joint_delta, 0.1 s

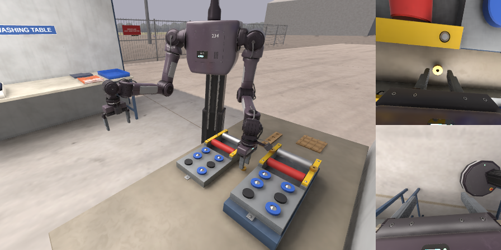R joints 14 8 17 91 13 -107 82, 490 -393 166, 0 0 -100, -93 38 0, 110. L joints -6 -1 12 95 -8 -89 62, 414 288 41, 0 0 -100, 91 -41 0, 42. Torso joints 915. Base. Camera 1125 278 619, -81 -33 -48, -37 93 0

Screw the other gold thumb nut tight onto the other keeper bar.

L498503497481502520501500 B500500500
